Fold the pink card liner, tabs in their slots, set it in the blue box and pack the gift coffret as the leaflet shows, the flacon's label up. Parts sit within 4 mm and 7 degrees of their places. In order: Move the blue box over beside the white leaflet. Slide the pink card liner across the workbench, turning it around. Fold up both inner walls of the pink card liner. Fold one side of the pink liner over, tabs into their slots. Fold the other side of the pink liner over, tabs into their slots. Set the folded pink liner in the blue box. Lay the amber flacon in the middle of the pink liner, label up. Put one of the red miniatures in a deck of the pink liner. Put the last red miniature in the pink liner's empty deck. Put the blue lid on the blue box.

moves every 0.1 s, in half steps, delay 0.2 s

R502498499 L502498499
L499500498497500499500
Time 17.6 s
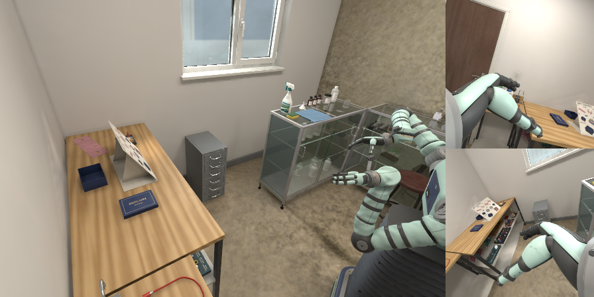C531 R671631477428546448451519585081t513490603i518589604m503590605e758606538 L613627416413529540549535580081t513510603i518411604m503411605e655693395

L486512499487502494500
L463534500471506486500
L438562496454512476500
L419594484441518465500
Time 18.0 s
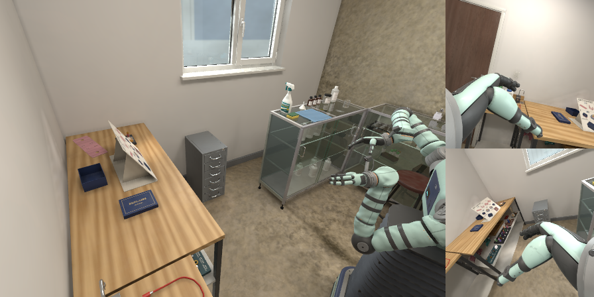C531 R672631477428546448451519585081t513490603i518589604m503590605e758606538 L609632416416538538552541575081t513510603i518411604m503411605e655694391

L407624463430526455500e507518408
L408648436425534446500e512514392
L418660402429542441500e516506375
L435656367440550440500e523494364
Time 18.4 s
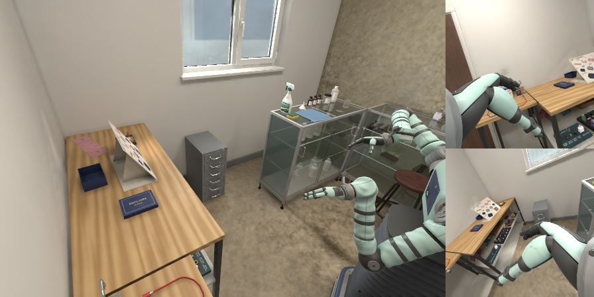C531 R671631477428546448451519585081t513490603i518589604m503590605e758606538 L590660408442578521579549537081t513510603i518411604m503410605e656698371

L457638338454556444500e530478360
L481604322470558452500e535464360
L498562321485558465500e537448368
L514522335498556480500e539438383
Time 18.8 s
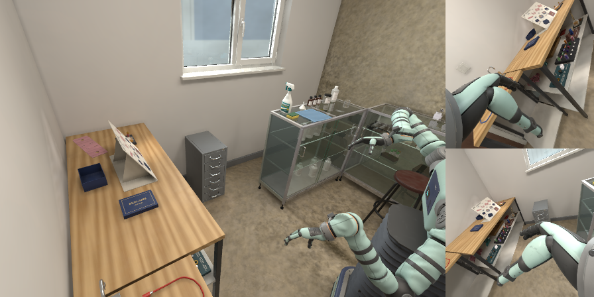C531 R671631477428546448451519585081t513490603i518589604m503590605e758607538 L580692374485599503598515486081t513510603i518411604m503410605e663694340

L524490361506556494500e539436404
L530474392509554504500e535440424
L534468418512550509500e531448441
R503498501 L532466440513546515500e527456455
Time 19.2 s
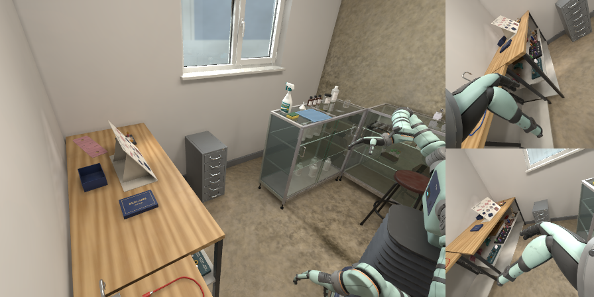C531 R671631477428546448451519585081t513490603i518589604m503590605e758606538 L585693343494599509584510446081t513510603i518411604m503410605e672680318

L528466456513538518500e524464465
L522468466510530517500e518470476
L518474476509522516500e513478483
L514480485507514512500e509484488
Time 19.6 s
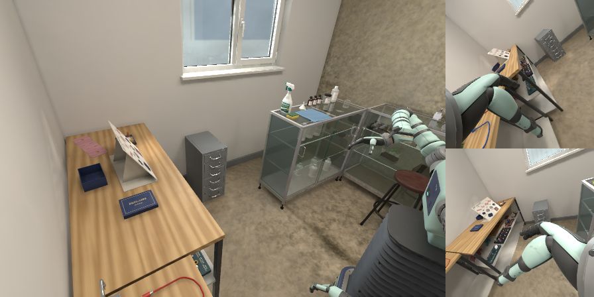C531 R671631477428546448451519585081t513490603i518589604m503590605e758607538 L590686332486597521562525426081t513510603i518411604m503410605e677672309

L507488492502508508500e503492494
L503494498
hold
hold
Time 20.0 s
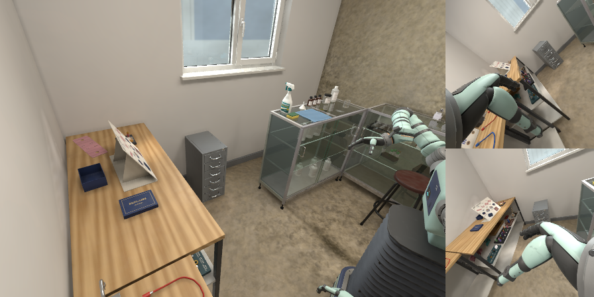C531 R671631477428546448451519585081t513490603i518589604m503590605e757607538 L592684330482595525555531423081t513510603i518411604m503410605e679670308

hold
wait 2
L505494501
L505492501
hold
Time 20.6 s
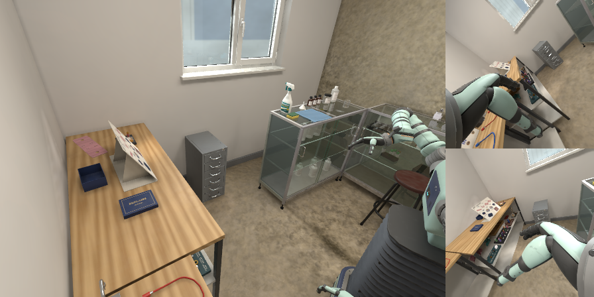C531 R671631477428546448451519585081t513490603i518589604m503590605e758607538 L592683330482595525555531423081t513510603i518411604m503410605e679670307

hold
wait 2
R504500500496498498500
R507506496493498495500
R510512490488496491500
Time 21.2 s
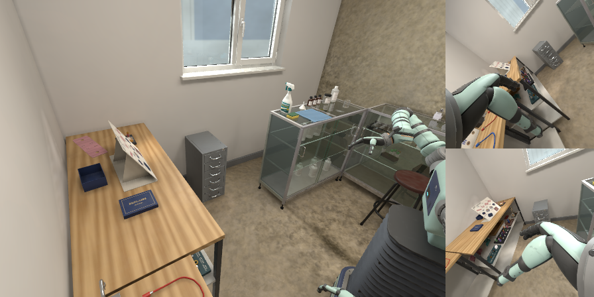C531 R671631476428546448451519585081t513490603i518589604m503590605e758607539 L592683330482595525555531423081t513510603i518411604m503410605e679670307

R512518484483494487500
R514522480477492483500
R518524476470490480500e504516507
R524522470464488477500
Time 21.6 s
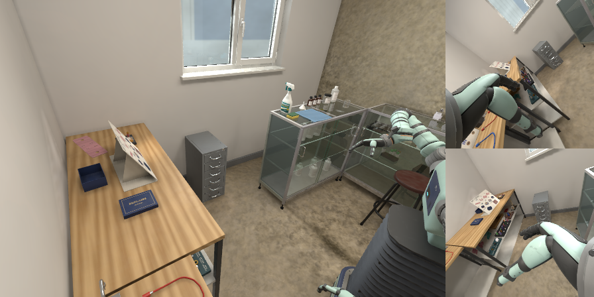C531 R673635473434546440450533580081t513490603i518589604m503590605e757610540 L592683330482595525555531423081t513510603i518411604m503410605e679670307

R527518463457486474500
R530512460450486473500e505532509
R530500460443488473500e507532512
R532486459435490471500e510534510
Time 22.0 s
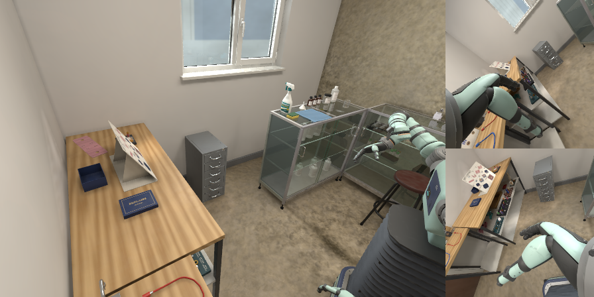C531 R678640465448536422453564561081t513490603i518589604m503590605e759616542 L592683330482595525555531423081t513510603i518411604m503410605e679670307

R530472460428492472500e510538510
R526458469424494472500e514546513
R520440482417498472500e514546508
R510428497410504471500e518546508
